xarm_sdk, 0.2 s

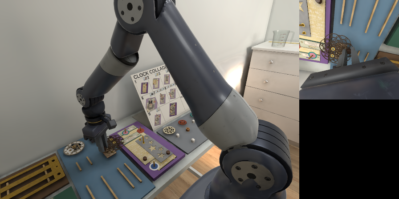R 507 158 85, 0 1 -100, -51 86 1, 15. Base. Camera -15 310 537, 71 -54 -46, -63 -77 -7
arm.set_servo_cartesian([507.2, 157.8, 85.1, 179.6, 0.1, -149.4])
arm.set_gripper_position(112)
base.move(0.0, 0.0, 0.0)

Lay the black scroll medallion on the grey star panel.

arm.set_servo_cartesian([490.9, 107.9, 85.5, 179.8, -0.1, -149.4])
arm.set_gripper_position(0)
